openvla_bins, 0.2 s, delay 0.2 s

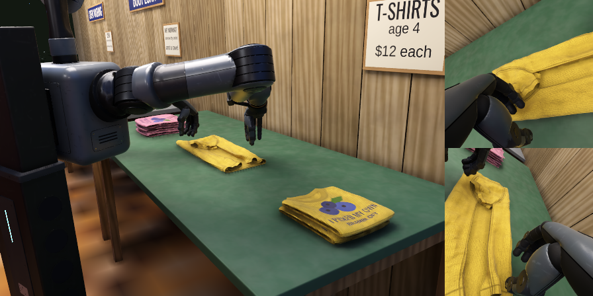R 101 -32 1319, 4 96 28, 0 -28 96, 36, tips 17 21 124, 26 73 125, 6 73 125, -15 73 121. L -137 -60 1445, -12 99 9, -59 1 -80, 36, tips 17 -21 124, 26 -73 125, 6 -73 125, -15 -73 121. Base. Camera 441, -4 -96 -29

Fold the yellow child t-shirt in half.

132 130 121 128 132 129 96 128 128 128 128 128 128 128 128 128 128 128 128 134 129 124 129 131 128 95 128 128 128 128 128 128 128 128 128 128 128 128 128 128 131
